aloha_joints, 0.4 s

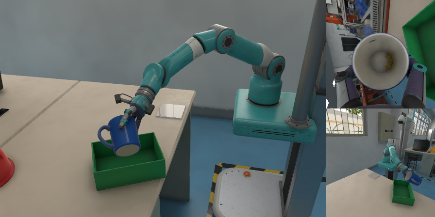R joints -43 53 62 73 36 62, 476 548 946, 20 88 -43, 10 -45 -89, 69, tips 0 -42 122, 10 41 123, -10 42 123. Torso joints 461. Camera 169 1207 1429, 24 -84 -49, -97 -26 -3
[-0.753, 0.928, 1.082, 1.276, 0.625, 1.086, 0.65, 0.000, -0.042, 0.122, 0.010, 0.041, 0.123, -0.010, 0.042, 0.123, 0.461]

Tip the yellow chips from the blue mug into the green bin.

[-0.733, 0.948, 1.113, 1.496, 0.677, 1.123, 0.51, 0.000, -0.009, 0.115, 0.010, 0.014, 0.119, -0.010, 0.014, 0.119, 0.461]
